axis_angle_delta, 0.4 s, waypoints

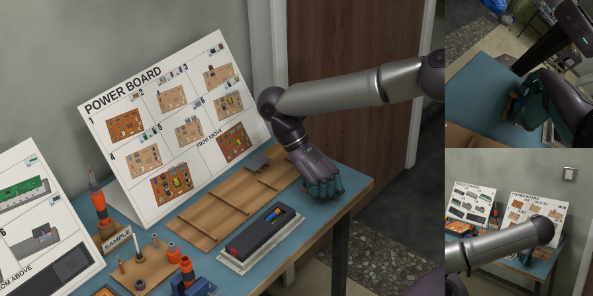R 527 63 1, 0 0 -100, -93 -36 0, 7, tips 17 31 106, 18 63 108, 7 43 74, -10 40 66, -21 39 59. Camera -313 596 903, 75 -28 -60, -41 -91 -9

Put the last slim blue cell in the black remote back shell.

position: -0.1 0.0 -0.1; rotation: -0.56 0.22 0.80 0.6; gripper: 0.0; thumb: 0.0 0.5 0.0; index: 0.0 -0.5 0.0; middle: 0.0 0.0 0.0; ring: 0.0 0.0 0.0; little: 0.0 0.0 0.0
